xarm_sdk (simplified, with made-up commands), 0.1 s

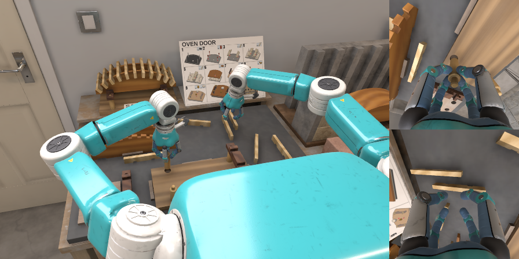R 637 -124 902, 25 -2 -97, -64 75 -18, 37, tips 0 -25 123, 25 0 123, 0 25 123, -25 0 123. L 443 177 908, 1 1 -100, -26 -97 -1, 15, tips 0 15 122, 14 0 122, 0 -14 122, -14 0 122. Base. Camera -180 244 1551, 74 -19 -64, -23 -97 3
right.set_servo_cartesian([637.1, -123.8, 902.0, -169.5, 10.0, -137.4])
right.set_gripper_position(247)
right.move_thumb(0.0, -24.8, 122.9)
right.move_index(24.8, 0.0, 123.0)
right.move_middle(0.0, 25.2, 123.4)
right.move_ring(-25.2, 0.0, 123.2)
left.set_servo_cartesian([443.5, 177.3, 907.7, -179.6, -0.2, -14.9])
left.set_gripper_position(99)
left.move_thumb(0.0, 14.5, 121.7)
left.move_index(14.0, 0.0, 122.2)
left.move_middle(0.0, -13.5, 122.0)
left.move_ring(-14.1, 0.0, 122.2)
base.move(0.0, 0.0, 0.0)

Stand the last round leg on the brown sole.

right.set_servo_cartesian([636.7, -124.1, 902.4, -169.5, 10.0, -137.5])
right.set_gripper_position(249)
right.move_thumb(0.0, -25.0, 122.9)
right.move_index(25.1, 0.0, 123.1)
right.move_middle(0.0, 25.6, 123.5)
right.move_ring(-25.6, 0.0, 123.3)
left.set_servo_cartesian([444.4, 177.3, 902.3, -179.9, -0.1, -15.2])
left.set_gripper_position(0)
left.move_thumb(0.0, -12.8, 101.2)
left.move_index(-23.9, 0.0, 87.3)
left.move_middle(0.0, 24.4, 87.0)
left.move_ring(23.8, 0.0, 87.3)
